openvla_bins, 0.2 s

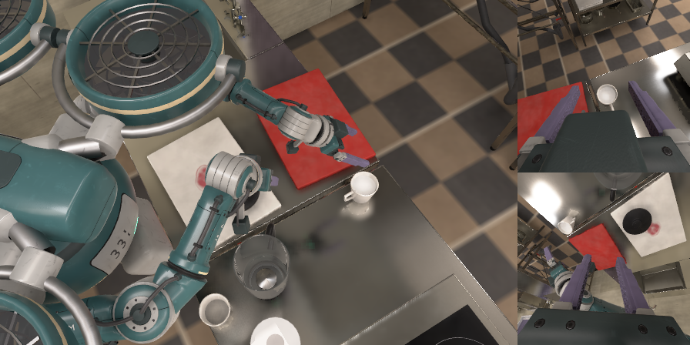R 6 15 845, 22 5 97, -97 -11 22, 40. L 240 -61 1020, 72 18 67, 21 86 -46, 80. Camera 1204, -8 -45 -89

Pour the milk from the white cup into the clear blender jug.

129 136 144 128 128 128 127 129 136 143 128 128 128 255
